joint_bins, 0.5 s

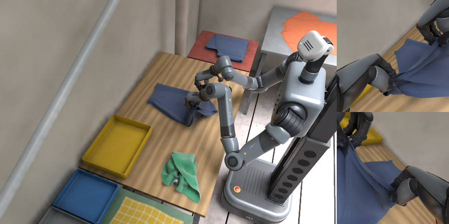R joints 26 14 -29 119 8 -98 31, 546 -59 140, 3 0 -100, 98 21 3, 0, tips 17 35 123, 24 49 124, 6 49 125, -13 47 121. L joints 26 29 -28 128 19 -100 40, 534 118 164, 5 0 -100, -99 12 -4, 0, tips 17 -38 123, 24 -55 124, 6 -54 125, -13 -48 121. Torso joints 611. Base. Camera 263 1069 1234, 26 -60 -75, -92 -40 0

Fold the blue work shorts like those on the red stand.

144 126 135 109 135 131 125 0 128 128 128 128 128 128 128 128 128 128 128 128 144 126 134 107 136 132 122 0 128 128 128 128 128 128 128 128 128 128 128 128 128 128 128 128
